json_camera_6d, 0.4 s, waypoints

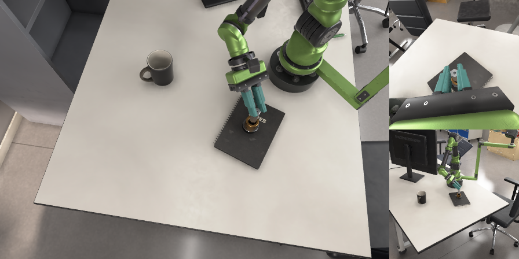R 171 -55 727, 36 88 32, -89 42 -17, 18. Camera 777, 0 -38 -92
{"arm": {"position": [0.171, -0.055, 0.727], "rotation": [0.286, 0.219, -0.933, -0.890, 0.422, -0.174], "gripper": 0.018}}

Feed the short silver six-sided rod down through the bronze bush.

{"arm": {"position": [0.171, -0.053, 0.730], "rotation": [0.286, 0.220, -0.933, -0.890, 0.422, -0.173], "gripper": 0.009}}
